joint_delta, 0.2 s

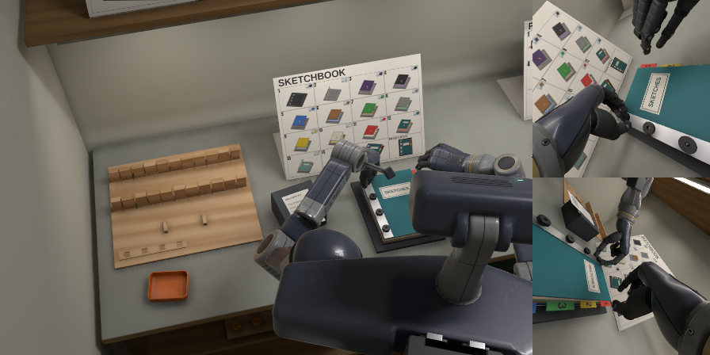R joints 2 48 -19 42 78 -61 -99, 658 27 96, 38 41 -83, 4 89 45, 9, tips 15 30 124, 15 64 126, 6 44 74, -10 40 66, -21 39 60. L joints 33 46 -56 71 35 -62 3, 626 178 61, 0 0 -100, -95 30 0, 16, tips 18 -32 125, 23 -64 126, 6 -61 126, -10 -43 56, -22 -42 51. Torso joints 603. Base. Camera -494 141 1422, 61 18 -77, 23 -97 -4

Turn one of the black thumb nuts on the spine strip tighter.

R499501500498500500499500t500500500i500500500m500500500r500500500l500500500 L484490491521400477664506t500502500i500497500m500496500r500500500l501501501 B500500500
